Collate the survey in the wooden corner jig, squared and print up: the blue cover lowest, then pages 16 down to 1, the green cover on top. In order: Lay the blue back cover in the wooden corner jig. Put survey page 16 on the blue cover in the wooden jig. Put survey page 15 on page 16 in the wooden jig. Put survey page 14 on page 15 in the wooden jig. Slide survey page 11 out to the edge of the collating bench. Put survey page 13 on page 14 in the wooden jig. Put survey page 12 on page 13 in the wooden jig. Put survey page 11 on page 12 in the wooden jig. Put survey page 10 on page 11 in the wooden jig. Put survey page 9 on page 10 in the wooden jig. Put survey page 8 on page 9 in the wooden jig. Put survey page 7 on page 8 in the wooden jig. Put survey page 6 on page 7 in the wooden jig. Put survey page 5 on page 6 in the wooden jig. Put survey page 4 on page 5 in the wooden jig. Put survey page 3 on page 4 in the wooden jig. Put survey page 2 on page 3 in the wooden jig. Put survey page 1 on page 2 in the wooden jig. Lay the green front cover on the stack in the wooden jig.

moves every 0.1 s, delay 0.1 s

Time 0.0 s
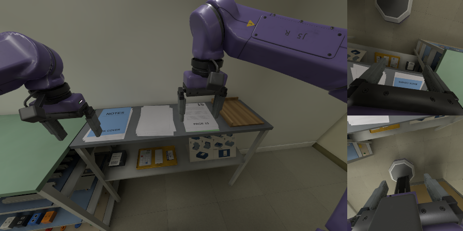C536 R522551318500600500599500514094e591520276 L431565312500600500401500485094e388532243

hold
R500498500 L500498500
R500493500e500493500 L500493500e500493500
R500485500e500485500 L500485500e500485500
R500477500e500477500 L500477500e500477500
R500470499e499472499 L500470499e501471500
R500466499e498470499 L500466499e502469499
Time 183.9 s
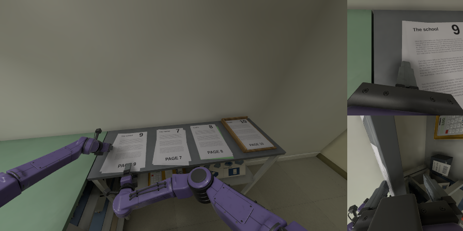C536 R439667337477545586512589456091e529610295 L400655371507582557599500487000e380582263

R517503476e513501507
R520503472
R520503473
R517503477
hold
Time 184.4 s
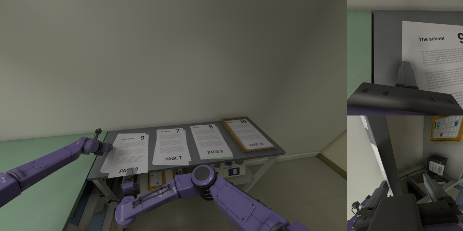C536 R444667329476545586512589457092e533609298 L400655371507581558599500487000e380582263

R505502494500501500500 L499506500
R501494501506502502500 L499498500
R499484504512503503494 L498489499
R498476505517504505500 L493482497
R498473505520504505461 L486475494
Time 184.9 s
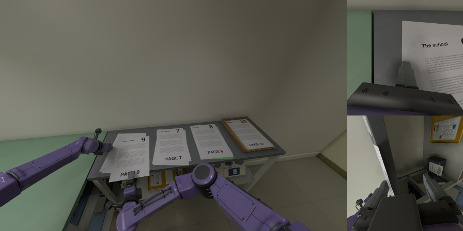C536 R447666325477541588511591461089e533608298 L400655371507582557599500487000e381581262

R498476503521505505500e483499490 L482474491
R499480504520505504500e486506488 L480476490
R499488503514503503500e492509490 L485483494
R499493502508502502500
R500498501504501501500 L497496499
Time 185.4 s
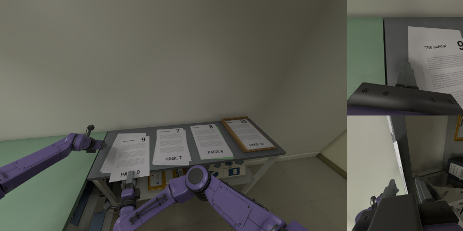C536 R446657327481516597504599485050e527607295 L394646368507582557599500488000e378578257

R500499500502500500460
R500500500501500500460
R500500499500500500460
R500500500500500500486
L500500500
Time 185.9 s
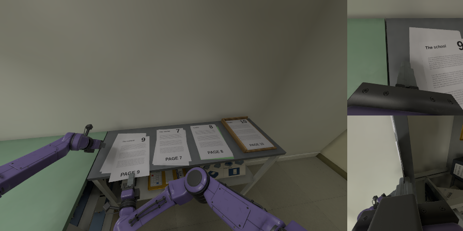C536 R446657328481512597503599488002e527608294 L393645368507582557599500487000e377578257

hold
hold
R500478502e508496508
R501456506501500500500e511486515
R501437511e516474522
R503431516502499501500
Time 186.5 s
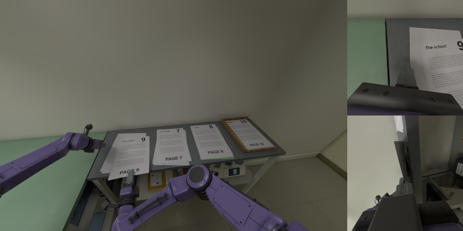C536 R446649328481512597503599488002e528607296 L393645368507582557599500487000e377578256

R504429520
R504429521
R505428522501498500500
R506429521502498500500
R508429520502497500500
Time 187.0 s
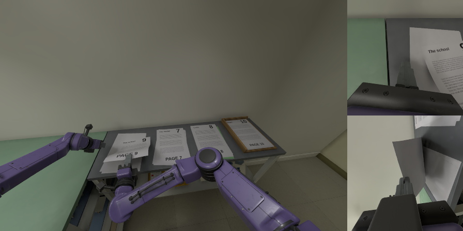C536 R448622336479511597503599489002e535593305 L393645368507582557599500487000e377578256

R510429519503497501500
R516431519
R524435520503498501500
R537445521503500501500
R550455522504502501500e551482508
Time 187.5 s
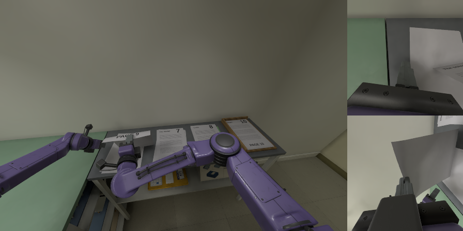C536 R454596344476508597502600492002e546579310 L393645368507582557599500487000e377578256

R561467522504504501500
R567476522504505501500
R570485522504506501500
R572490521503507501500e562495493
R572494522503506501500e565500488
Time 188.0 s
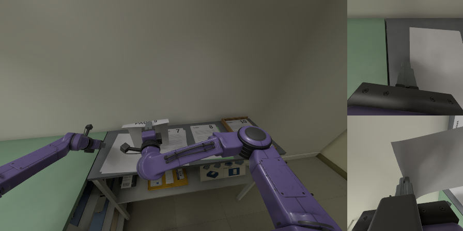C536 R477585352480503598501600497002e568573312 L393645368507582557599500487000e377578256

R572497522503505500500e567505484
R572497523503503500500e569508477 Le500500500
R572498523503502501500
R571499523503500501500
R570499523504499501500
